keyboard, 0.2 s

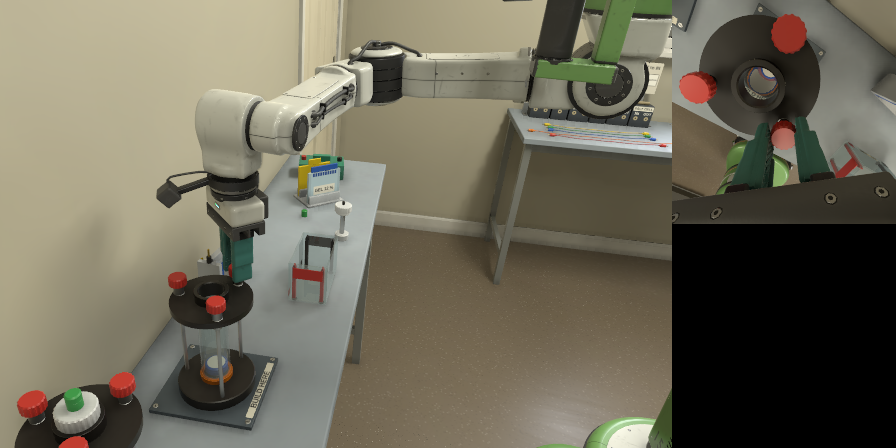R -127 416 642, 0 100 0, -55 0 83, 25. Base. Camera 619, 2 46 89, 100 -5 0

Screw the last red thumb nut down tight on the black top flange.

> d1 e14 x3
